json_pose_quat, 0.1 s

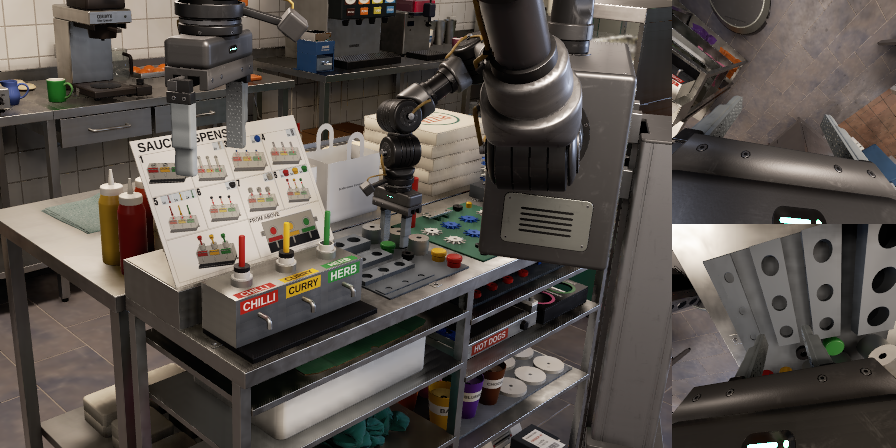R 389 -451 80, 0 1 -100, 87 -49 0, 48. L 386 500 524, 0 0 -100, 0 100 0, 110. Base. Camera 23 1252 746, 27 -90 -34, -95 -30 3
{"right": {"position": [0.389, -0.451, 0.080], "rotation": [0.002, -0.862, -0.506, -0.002], "gripper": 0.048}, "left": {"position": [0.386, 0.500, 0.524], "rotation": [0.000, 0.000, 1.000, 0.000], "gripper": 0.110}, "base": [0.000, 0.000, 0.000]}

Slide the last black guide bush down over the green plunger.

{"right": {"position": [0.376, -0.504, 0.058], "rotation": [0.000, -0.862, -0.507, -0.002]}, "left": {"position": [0.387, 0.501, 0.523]}}
